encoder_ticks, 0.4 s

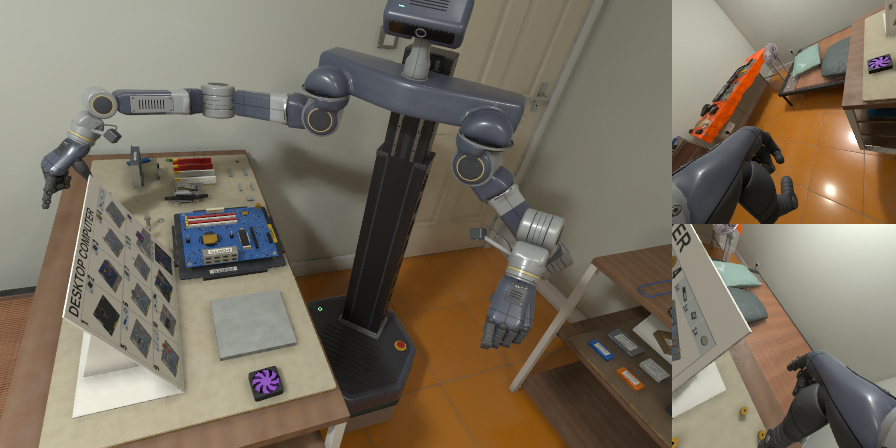R joints 73 86 -78 45 88 -60 -16, 537 -642 180, 0 0 -100, 97 -26 0, 72, tips 15 -12 123, 15 105 124, 6 44 74, -10 40 66, -21 39 59. L joints 82 55 -62 116 55 -91 13, 433 349 182, 0 0 -100, -100 1 0, 10, tips 18 -29 107, 17 -64 108, 6 -44 74, -10 -40 66, -22 -39 59. Torso joints 542. Base. Camera 1072 225 797, -77 -27 -58, -42 90 14
2874,3024,1163,2559,3051,1368,1865,72,15,-12,123,15,105,124,6,44,74,-10,40,66,-21,39,59,2978,2673,1345,3370,2670,1015,2195,10,18,-29,107,17,-64,108,6,-44,74,-10,-40,66,-22,-39,59,542,0,0,2048

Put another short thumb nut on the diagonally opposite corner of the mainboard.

2870,2946,1134,2541,3034,1447,1836,71,15,-12,123,15,105,124,6,44,74,-10,40,66,-21,39,59,2977,2674,1345,3370,2670,1015,2195,10,18,-29,107,17,-64,108,6,-44,74,-10,-40,66,-21,-39,59,542,0,0,2048
